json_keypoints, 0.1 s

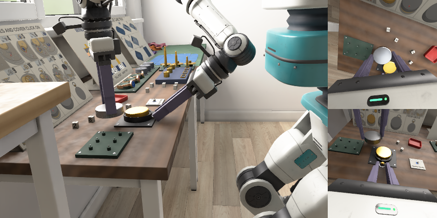R 433 61 19, 79 -6 -62, -7 -100 0, 24. L 553 108 61, -2 0 -100, 39 -92 -1, 69. Base. Camera 337 804 272, 11 -95 -31, -99 -9 -6
{"right": {"points": [338.5, 67.4, 92.9, 434.3, 82.9, 18.9, 431.2, 38.8, 18.9]}, "left": {"points": [556.0, 108.1, 181.1, 570.4, 66.9, 60.7, 535.9, 149.2, 61.5]}, "base": [0.0, 0.0, 0.000]}

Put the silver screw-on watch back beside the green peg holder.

{"right": {"points": [338.2, 67.3, 93.1, 433.7, 77.7, 19.1, 431.3, 44.0, 19.1]}, "left": {"points": [567.6, 117.8, 181.8, 574.6, 79.1, 61.6, 556.3, 157.1, 62.1]}}
